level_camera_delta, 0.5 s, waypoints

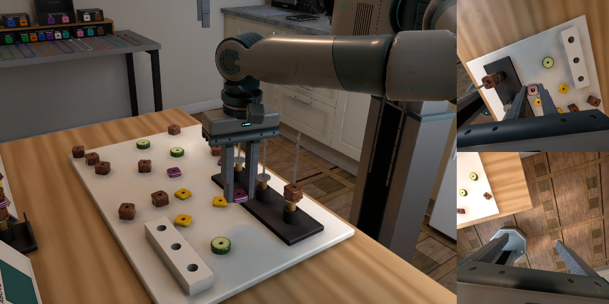R -80 203 1341, 0 100 0, -17 0 99, 128. L 24 409 628, 0 100 0, -93 0 -35, 30. Base. Camera 496, 1 46 89, 100 -1 0

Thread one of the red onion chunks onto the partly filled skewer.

R500500500 L545366499500484499498 B500500500
